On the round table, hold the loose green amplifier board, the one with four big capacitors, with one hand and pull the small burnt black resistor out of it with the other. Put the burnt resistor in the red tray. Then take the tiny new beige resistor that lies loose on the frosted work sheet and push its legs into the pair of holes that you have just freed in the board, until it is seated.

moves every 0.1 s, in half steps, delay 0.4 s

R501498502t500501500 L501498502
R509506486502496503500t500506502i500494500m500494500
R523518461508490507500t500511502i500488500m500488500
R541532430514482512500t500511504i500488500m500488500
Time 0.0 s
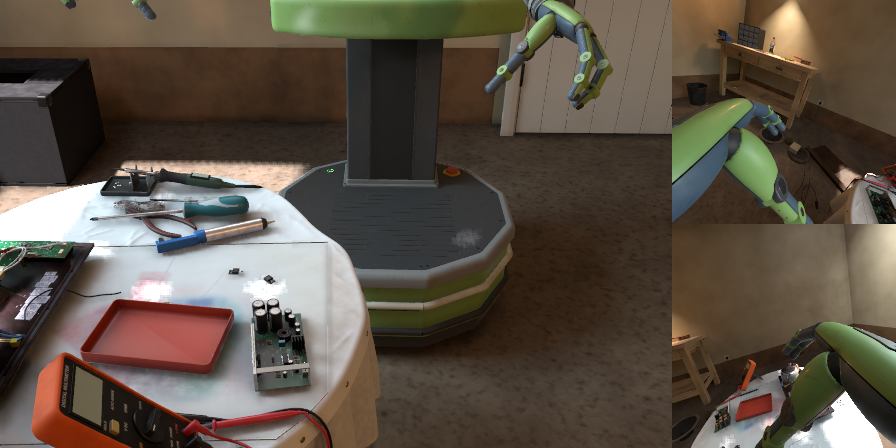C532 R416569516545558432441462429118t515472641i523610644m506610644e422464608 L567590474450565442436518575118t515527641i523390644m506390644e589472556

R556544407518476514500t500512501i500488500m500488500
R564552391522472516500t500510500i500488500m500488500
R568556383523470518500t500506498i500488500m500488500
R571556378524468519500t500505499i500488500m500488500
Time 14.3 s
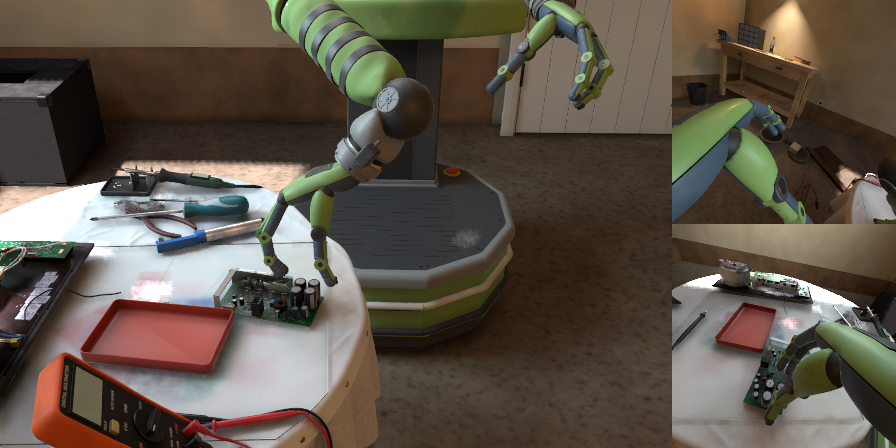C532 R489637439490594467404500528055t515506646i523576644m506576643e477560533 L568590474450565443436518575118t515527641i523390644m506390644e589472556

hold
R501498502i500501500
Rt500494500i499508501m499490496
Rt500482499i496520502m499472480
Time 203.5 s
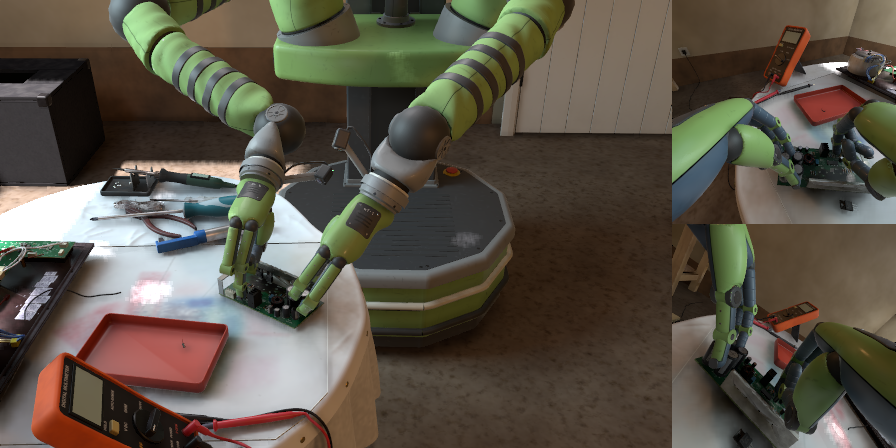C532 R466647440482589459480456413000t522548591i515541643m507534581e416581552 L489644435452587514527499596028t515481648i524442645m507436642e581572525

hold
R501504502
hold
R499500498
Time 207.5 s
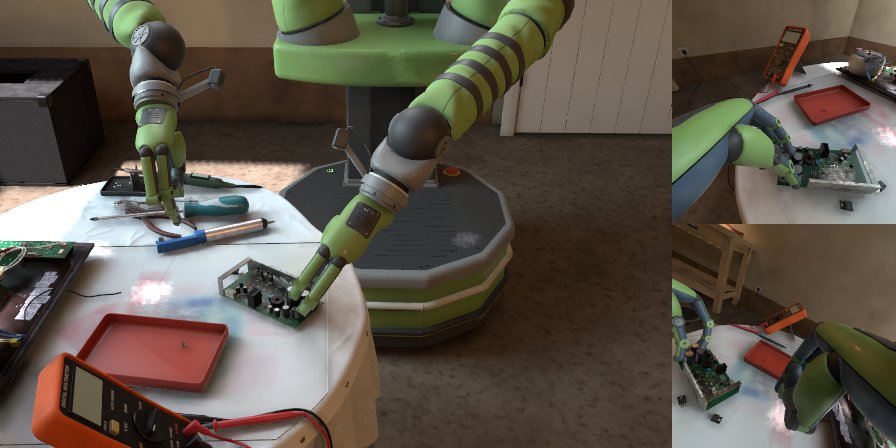C532 R441624455514595472495473404000t522548591i515542644m507534581e392554578 L489643435452587514527499596028t515481647i524442645m507435643e581573525

hold
R500498503
hold
hold
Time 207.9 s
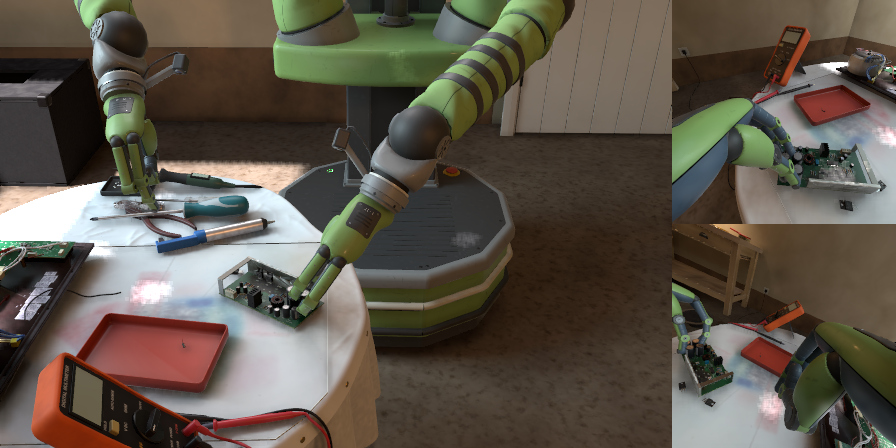C532 R435622458520595475498475403000t522548591i515542644m507534581e391548583 L489643435452587514527499596028t515481647i524442645m507435643e581573525

Rt500500503i500504502
Rt500498519i498521505m499499511 Lt503474499
Rt497476546i500542505m498518542
Rt494440548i505556500m498552557
Rt494429528i505545496m500567547
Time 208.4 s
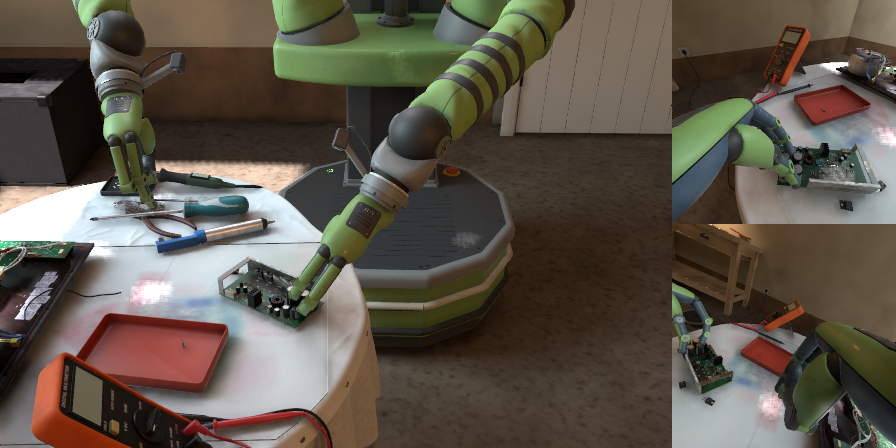C532 R435622458520595475498475403000t522548592i515543644m507534581e391548583 L489643435452587514527500596028t515481647i524442645m507435643e581573525

Rt497451506i504523496m501560520
Rt499476496i505512497m502530504
Rm501513500
hold
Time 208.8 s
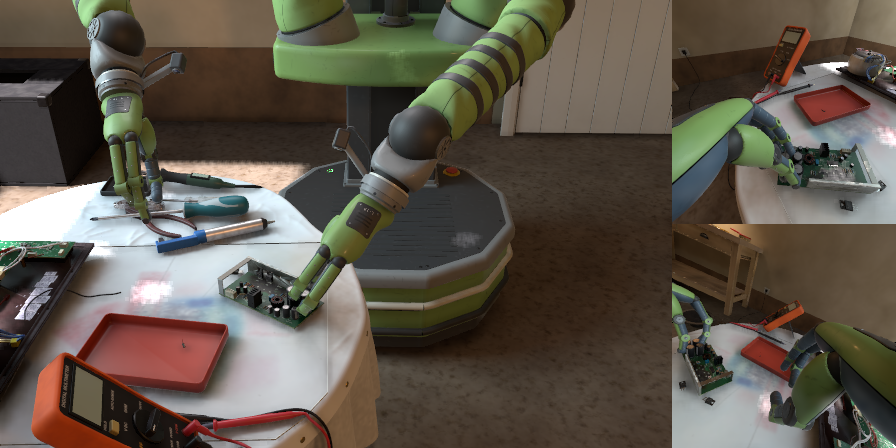C532 R435622458520595475498475403077t516496645i518599647m505578640e391548583 L489644435452587514527500596028t515481647i524442645m507435643e581573525

hold
L501498502
L501494502
L501484502
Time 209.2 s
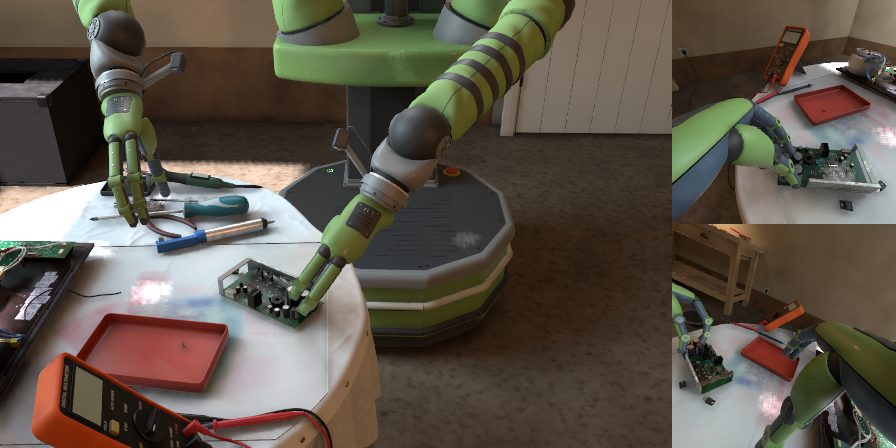C532 R435622458520595475498475403118t515472641i523610644m506610644e391548583 L489644435452587514527500596028t515481647i524442645m507435643e581573525

L501476502
L501476502
hold
L502490503
hold
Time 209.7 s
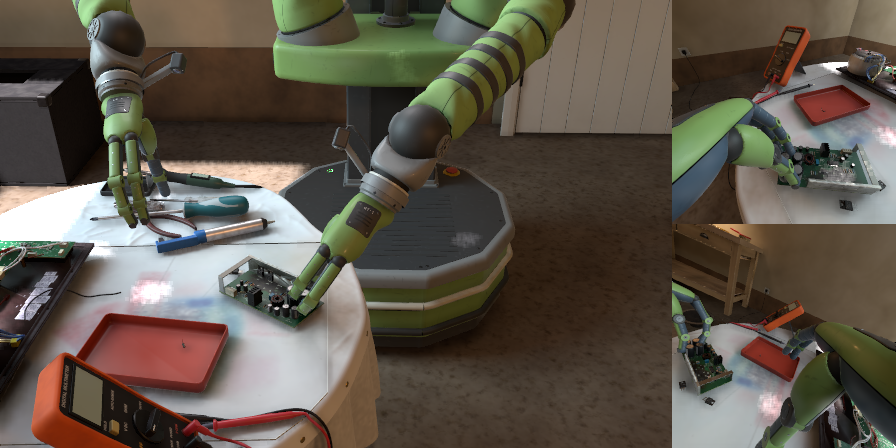C532 R435622458520595475498475403118t515472641i523610644m506610644e391548583 L489642435453587514528499596027t514481647i524442645m507435643e581571525

Lt505474499m500505498
L501496502
L499496508500494500500
L497496522502480499500
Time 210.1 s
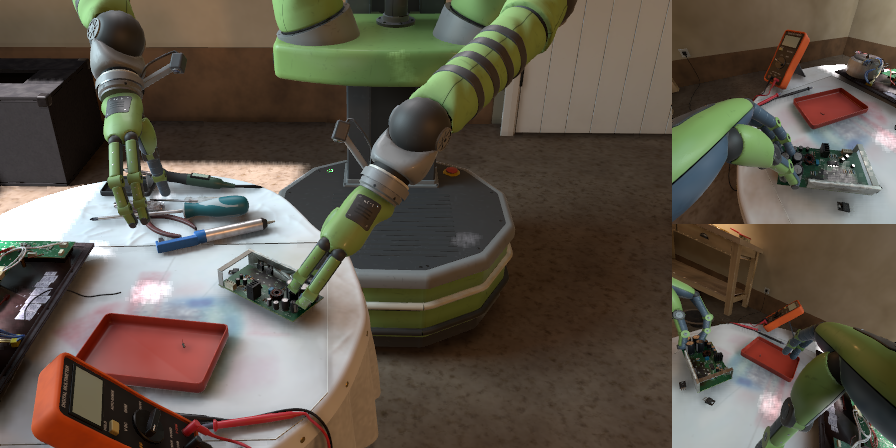C532 R435622458520595475498475403118t515472641i523610644m506610644e391548583 L489640435452587514528500596027t514481647i524442645m507435643e582570525

L496496535504466499500
L498496544508458497500
L496496545510454497500
L495492544512452496500
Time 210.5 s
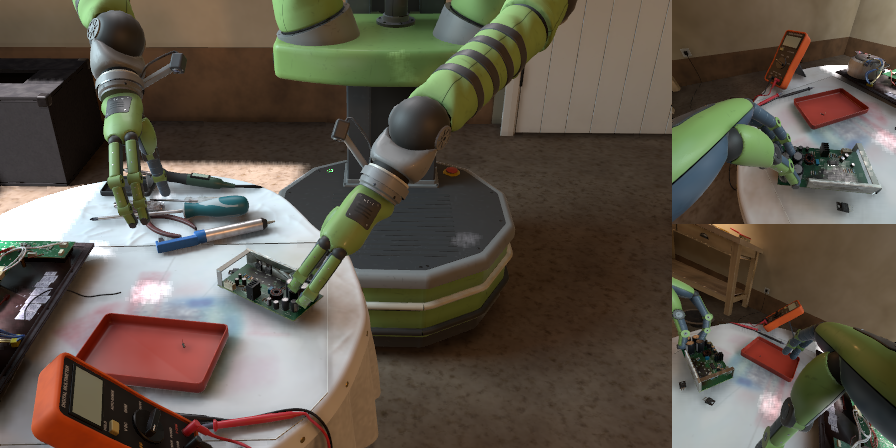C532 R435622458520595475498475403118t515472641i523610644m506610644e391548583 L489640436452587512524499597027t515481647i524442645m507435643e582567525

L491490542512452496500
L487488539512454496500
L483490537513454498500
L480490537513454498500
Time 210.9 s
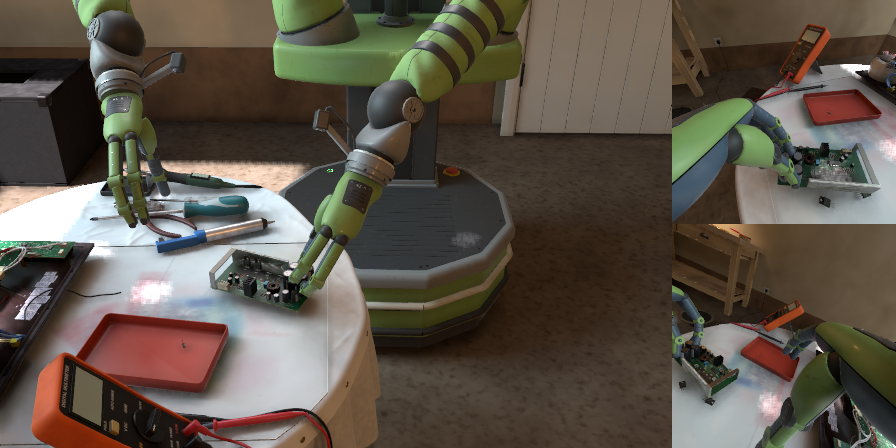C532 R435622458520595475498475403118t515472641i523610644m506610644e391548583 L487640444452587504496493600027t515481647i524442645m507435643e572546529

L477492537516456498500
L475492536516458498500
L473492535516458501500
L472492533517458503500e465510513
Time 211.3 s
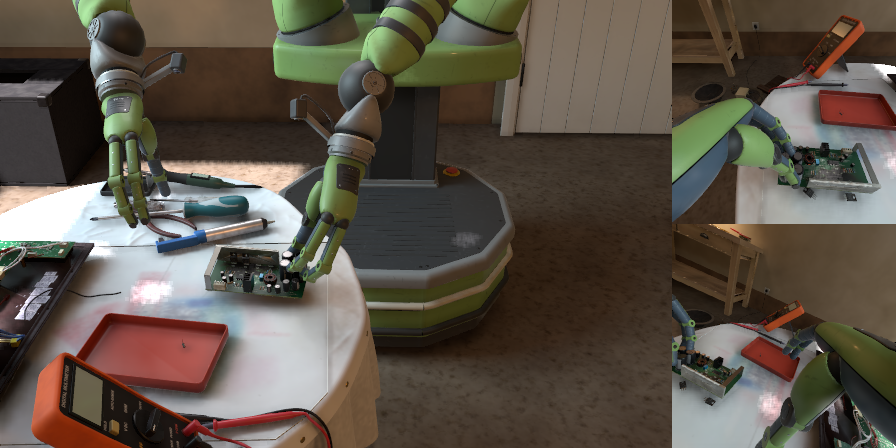C532 R435622458520595475498475403118t515472641i523610644m506610644e391548583 L485639448452588499473487595027t515481647i524442645m507435643e559537537

L474492532515458504500e467514509
R503498500 L473492530516458505500
L471492529516460505500
L469492525518460507500
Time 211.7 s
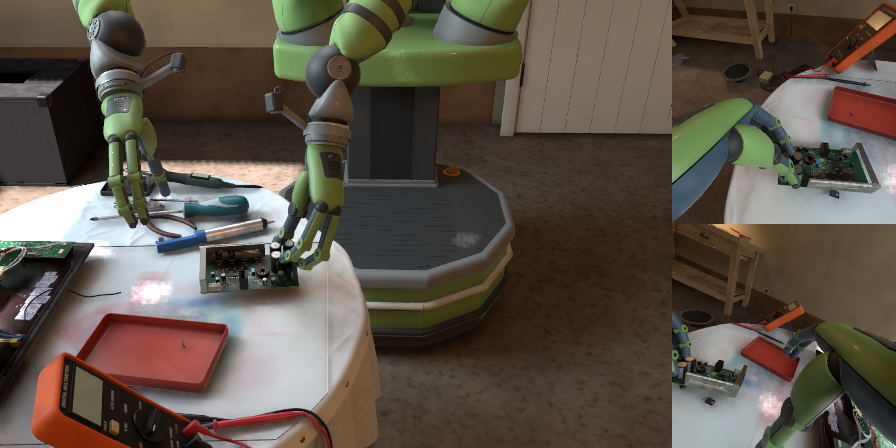C532 R435622458520595475498475403118t515472641i523610644m506610644e391548583 L480638454453588495450478584027t515481647i524442645m507435643e551535540

L471494524516460508500
L469492523516460508500
L469494523514460509500
L468492521516462511500
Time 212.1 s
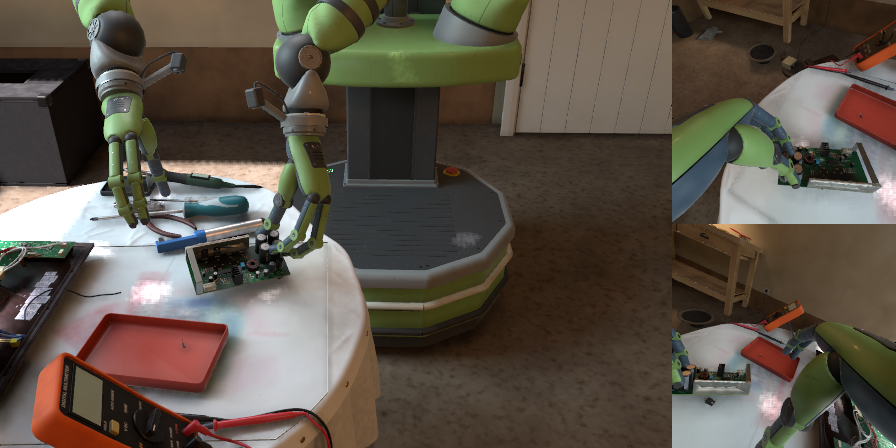C532 R435622458520595475498475403118t515472641i523610644m506610644e391548583 L475637458452587492433469567027t515481647i524442645m507435643e546538542

L469494523514462512500
L470494520514462512500
L470494520512462513500
L470494517513462515500
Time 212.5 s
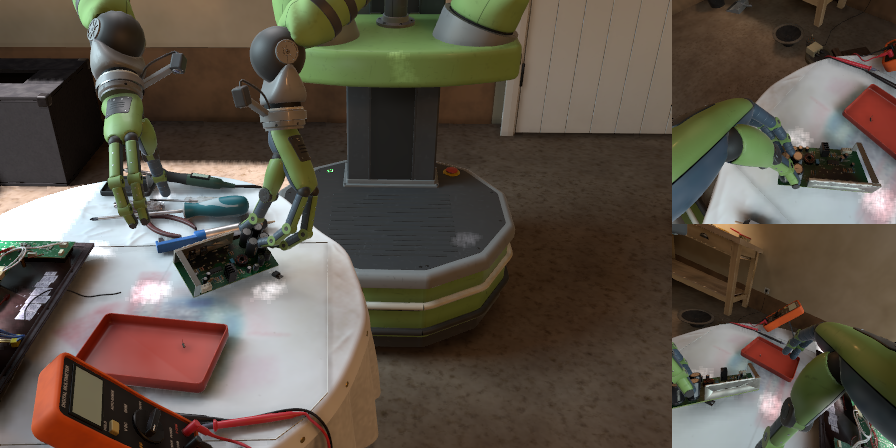C532 R435622458520595475498475403118t515472641i523610644m506610644e391548583 L470637461450586488421460546027t515481647i524442645m507435643e541542543

L470494517512462516500
L470496517510462517500
L471496514510462517500
L486498508511472522500
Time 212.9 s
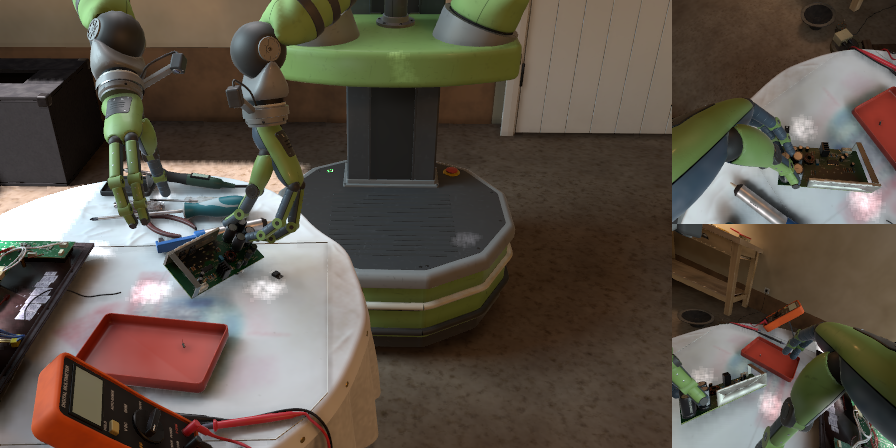C532 R435622458520595475498475403118t515472641i523610644m506610644e391548583 L464636464446583483416451525027t515481647i524442645m507435643e538546544

L503498500515486527500
L517498493514494529500
L520500493514500529500
L520502493513500528500
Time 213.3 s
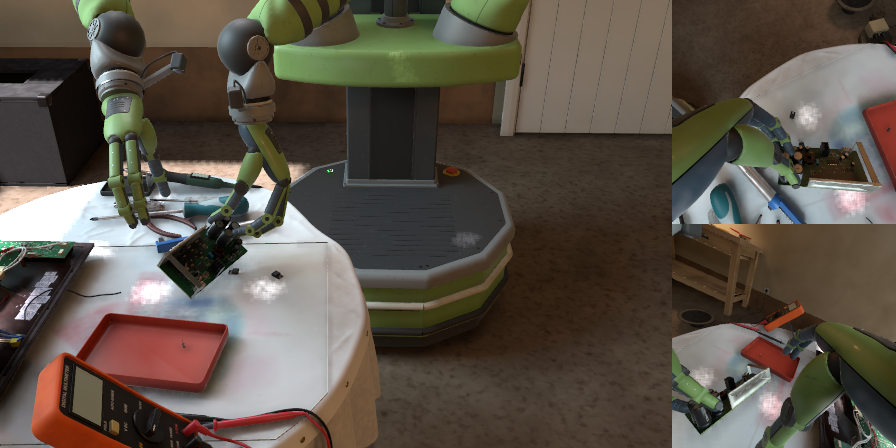C532 R435622458520595475498475403118t515472641i523610644m506610644e391548583 L459636466443578477419442503027t515481647i524442645m507435643e535550545

L520502493513500528500
L521502495512500526500
L518502494511500524500
L516500495509500523500e553516471
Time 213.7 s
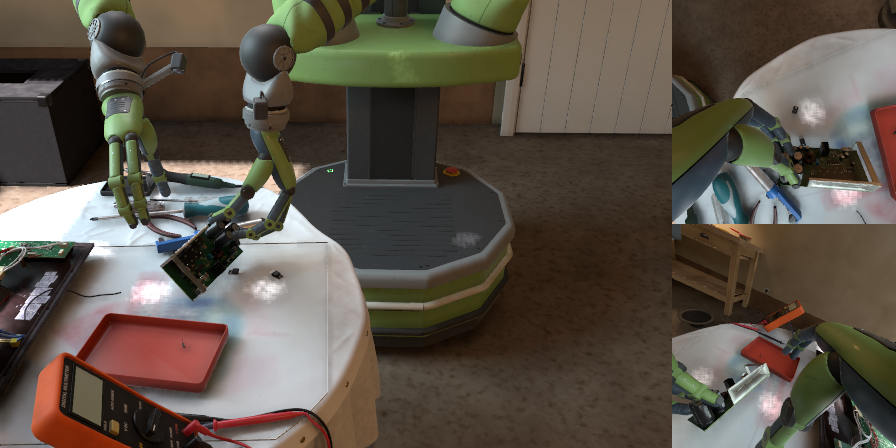C532 R435622458520595475498475403118t515472641i523610644m506610644e391548583 L461636465430569482431428495027t515481647i524442645m507435643e545547540

L515502497509502523500
L512500496
L509498498504500509500
hold
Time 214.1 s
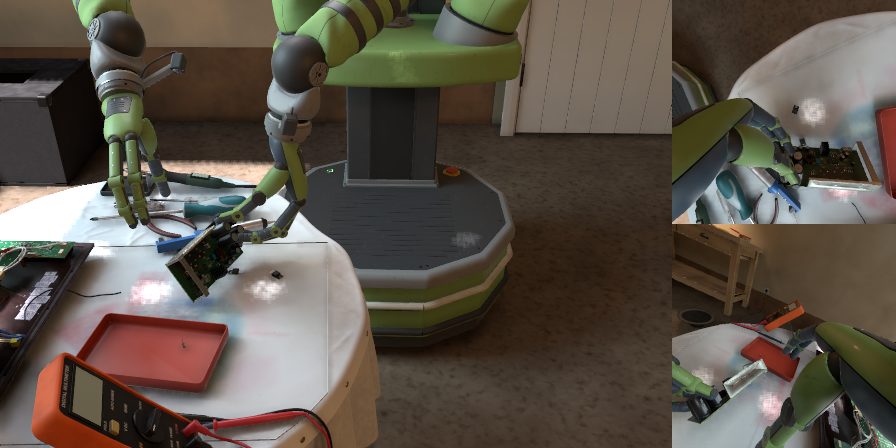C532 R435622458520595475498475403118t515472641i523610644m506610644e391548583 L463636464422560485440420491027t516481647i524442645m507435643e554548535

hold
L501498502
hold
L503498500502500506500
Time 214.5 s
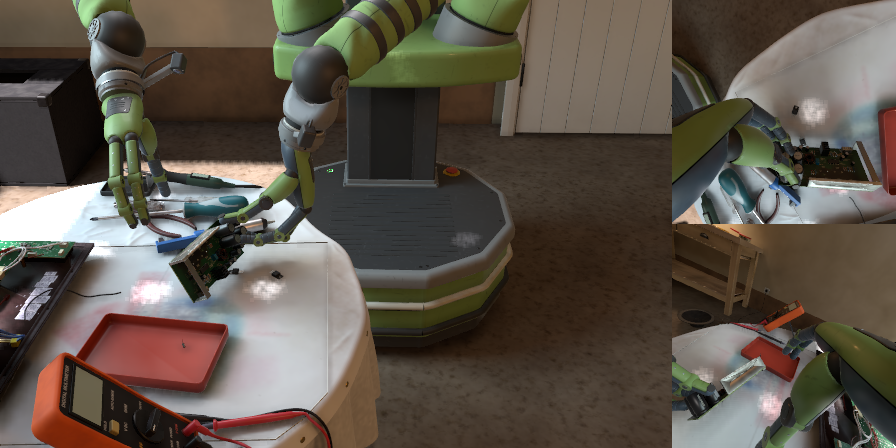C532 R435622458520595475498475403118t515472641i523610644m506610644e391548583 L464636463418555487446417488027t516481647i524442645m507435643e559550533

L509500498506498515500
L515504497511496524500
L518508497513494531500
L518508497514494532500
L516506498513494531500
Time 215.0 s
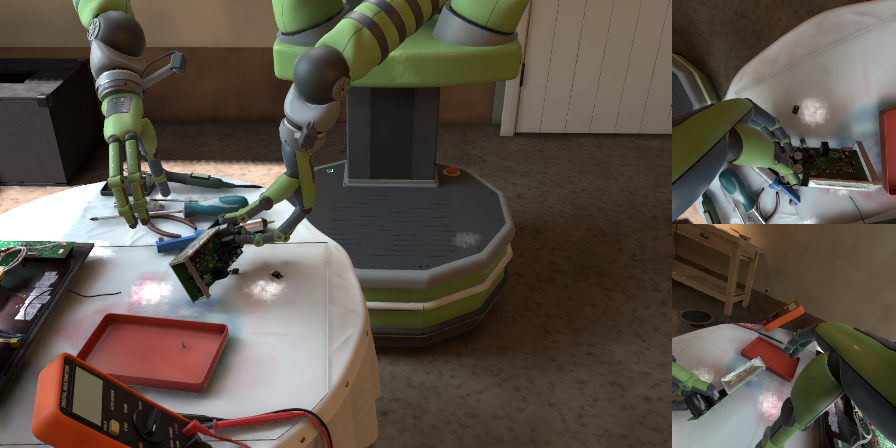C532 R435622458520595475498475403118t515472641i523610644m506610644e391548583 L464636463416553488448415487027t516481647i524442645m507435643e560550532

L513504498513494531500
L512504499511494529500
L512502499510494527500
L511500502509494526500
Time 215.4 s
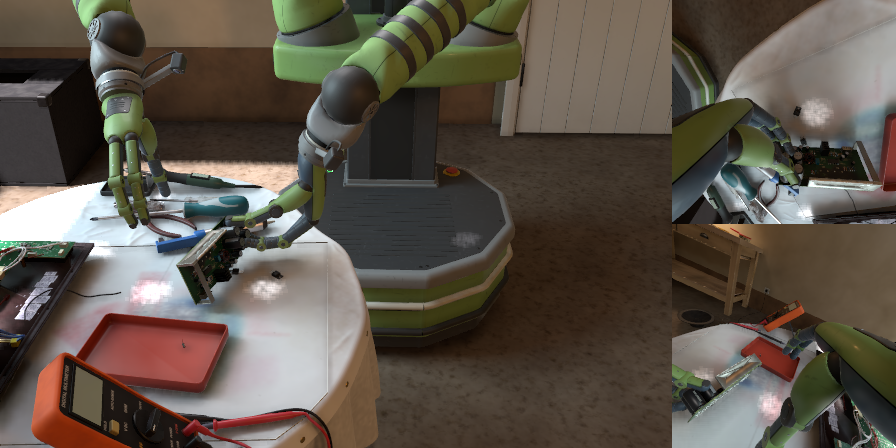C532 R435622458520595475498475403118t515472641i523610644m506610644e391548583 L466637463408537488466409478027t516480647i524442645m507435643e570555528

L510496500507496522500
hold
hold
hold
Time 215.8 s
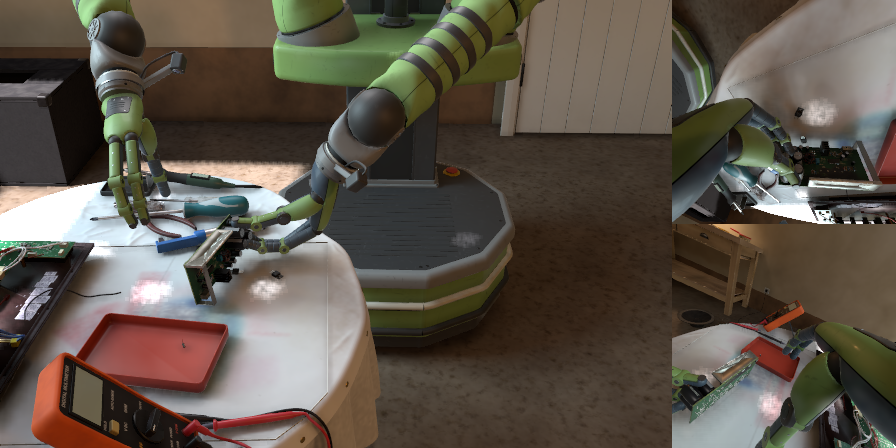C532 R435622458520595475498475403118t515472641i523610644m506610644e391548583 L468637462404525487480406472027t516480647i524442645m507435643e578561526

Li495521491m500506497
hold
hold
hold
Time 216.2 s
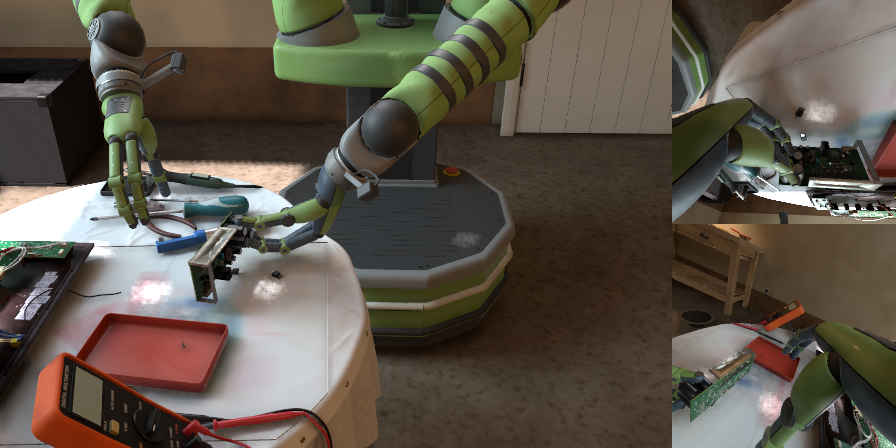C532 R435622458520595475498475403118t515472641i523610644m506610644e391548583 L468637462403519487486406470027t516480647i524442645m507435643e581564525

hold
L501498502t502474499i498520491m500505498
hold
hold
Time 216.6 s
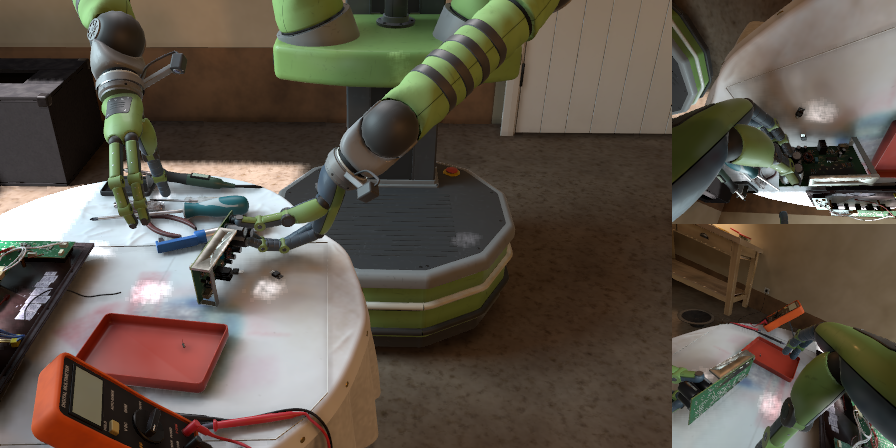C532 R435622458520595475498475403118t515472641i523610644m506610644e391548583 L468637462403519487486406470027t516481647i521441645m507436642e581564525

L504498499504500512500
L510498497508500521500
L515498497511500529500
L515496497510500530500
